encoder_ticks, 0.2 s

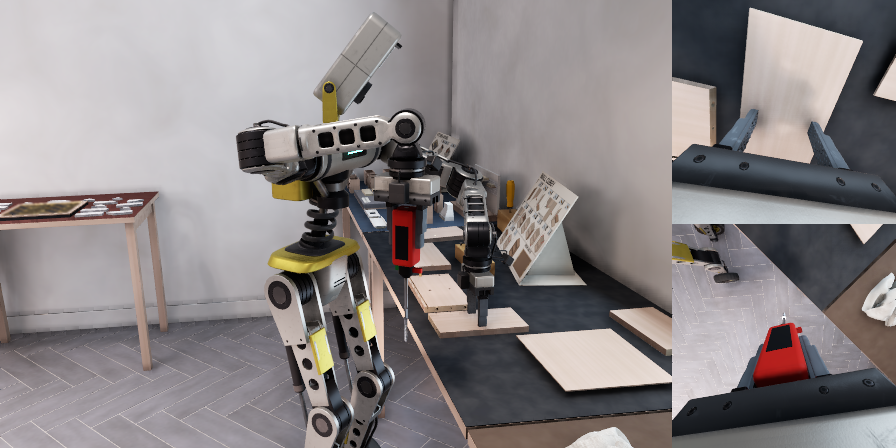R joints 117 60 -107 83 -78 98 -72, 468 -385 1120, 0 -1 -100, 100 7 -1, 42. L joints 69 6 -94 68 72 -77 105, 465 -10 828, 1 1 -100, 64 -77 0, 70. Torso joints 462. Base. Camera 969 -1331 1432, -55 79 -25, 83 56 -3
3376,2735,829,2996,1156,3167,1224,42,2832,2113,978,2819,2863,1171,3243,70,462,0,0,2048

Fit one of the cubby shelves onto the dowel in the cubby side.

3376,2732,830,2991,1157,3169,1222,32,2807,2089,966,2843,2844,1179,3296,70,461,0,0,2048
